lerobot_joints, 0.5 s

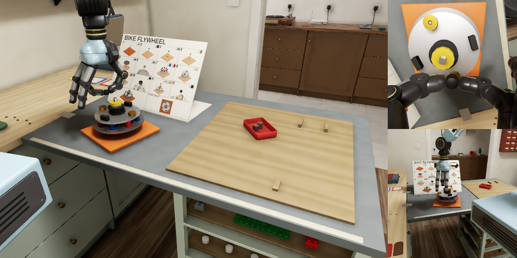R joints 19 40 38 108 -33 44 -110, 679 110 145, -1 1 -100, -84 54 1, 15, tips 0 -21 157, 30 96 176, 0 18 159, -30 99 175. Torso joints 549. Camera -69 -413 474, 84 25 -48, 28 -96 -2
{"j1.pos": 18.8, "j2.pos": 39.8, "j3.pos": 37.8, "j4.pos": 108.3, "j5.pos": -33.4, "j6.pos": 43.9, "j7.pos": -110.1, "grip.pos": 10, "thumb_x.pos": 0.0, "thumb_y.pos": -21.0, "thumb_z.pos": 157.3, "index_x.pos": 30.3, "index_y.pos": 95.7, "index_z.pos": 176.0, "middle_x.pos": 0.0, "middle_y.pos": 17.5, "middle_z.pos": 159.4, "ring_x.pos": -30.3, "ring_y.pos": 98.9, "ring_z.pos": 174.5, "t1.pos": 548.7}

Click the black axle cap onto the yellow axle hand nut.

{"j1.pos": 20.3, "j2.pos": 39.4, "j3.pos": 37.6, "j4.pos": 108.0, "j5.pos": -33.6, "j6.pos": 44.3, "j7.pos": -111.7, "grip.pos": 1, "thumb_x.pos": 0.0, "thumb_y.pos": -17.6, "thumb_z.pos": 156.0, "index_x.pos": 30.3, "index_y.pos": 94.7, "index_z.pos": 176.7, "middle_x.pos": 0.0, "middle_y.pos": 12.6, "middle_z.pos": 157.3, "ring_x.pos": -30.3, "ring_y.pos": 95.7, "ring_z.pos": 176.2, "t1.pos": 548.7}
